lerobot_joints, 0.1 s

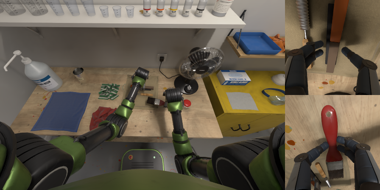R joints -11 -4 124 -16 -83 -158, 471 -179 967, 0 0 -100, -97 25 0, 17, tips 0 -17 145, 12 17 147, -12 17 146. L joints -24 27 78 -14 -67 -159, 651 -3 936, 0 0 -100, 100 -7 0, 43, tips 0 30 145, 12 -29 147, -12 -29 147. Torso joints 686. Base. Head 0 58. Camera 103 -1 1677, 53 0 -85, 0 -100 0
{"right_j1.pos": -10.7, "right_j2.pos": -4.1, "right_j3.pos": 124.3, "right_j4.pos": -16.0, "right_j5.pos": -83.2, "right_j6.pos": -158.2, "right_grip.pos": 14, "right_thumb_x.pos": 0.0, "right_thumb_y.pos": -17.0, "right_thumb_z.pos": 144.7, "right_index_x.pos": 11.5, "right_index_y.pos": 17.0, "right_index_z.pos": 147.1, "right_middle_x.pos": -11.5, "right_middle_y.pos": 17.3, "right_middle_z.pos": 146.4, "left_j1.pos": -23.6, "left_j2.pos": 26.8, "left_j3.pos": 77.9, "left_j4.pos": -13.7, "left_j5.pos": -66.8, "left_j6.pos": -159.0, "left_grip.pos": 34, "left_thumb_x.pos": 0.0, "left_thumb_y.pos": 30.5, "left_thumb_z.pos": 145.2, "left_index_x.pos": 11.5, "left_index_y.pos": -29.2, "left_index_z.pos": 146.8, "left_middle_x.pos": -11.5, "left_middle_y.pos": -29.2, "left_middle_z.pos": 146.5, "t1.pos": 686.0, "forward.pos": 0.0, "left.pos": 0.0, "turn_left.pos": 0.0, "pan.pos": 0.0, "tilt.pos": 58.0}

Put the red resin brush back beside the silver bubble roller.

{"right_j1.pos": -10.7, "right_j2.pos": -4.1, "right_j3.pos": 124.4, "right_j4.pos": -15.9, "right_j5.pos": -83.3, "right_j6.pos": -158.2, "right_grip.pos": 2, "right_thumb_x.pos": 0.0, "right_thumb_y.pos": 4.1, "right_thumb_z.pos": 134.9, "right_index_x.pos": 11.5, "right_index_y.pos": -1.8, "right_index_z.pos": 139.4, "right_middle_x.pos": -11.5, "right_middle_y.pos": 0.1, "right_middle_z.pos": 139.7, "left_j1.pos": -24.4, "left_j2.pos": 25.4, "left_j3.pos": 82.2, "left_j4.pos": -14.0, "left_j5.pos": -69.9, "left_j6.pos": -159.4, "left_grip.pos": 34, "left_thumb_x.pos": 0.0, "left_thumb_y.pos": 31.0, "left_thumb_z.pos": 145.1, "left_index_x.pos": 11.5, "left_index_y.pos": -30.0, "left_index_z.pos": 146.8, "left_middle_x.pos": -11.5, "left_middle_y.pos": -30.0, "left_middle_z.pos": 146.5, "t1.pos": 685.9, "forward.pos": 0.0, "left.pos": -0.1, "turn_left.pos": 0.0, "pan.pos": 0.0, "tilt.pos": 58.0}
